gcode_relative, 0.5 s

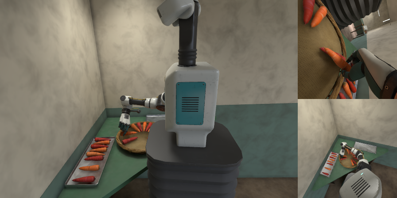R 393 -383 90, 32 29 -90, -42 90 14, 14, tips 16 27 124, 16 67 125, 7 45 62, -10 42 56, -22 42 51. Base. Camera 45 610 717, 14 -93 -34, -99 -13 -5

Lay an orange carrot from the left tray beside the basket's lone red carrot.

G91 G1 X-0.2 Y-0.6 Z-32.9 A0.0 B0.5 C0.0 S0.2
M100 (thumb) -2.0 -16.2 4.6
M100 (index) -2.2 16.0 4.9
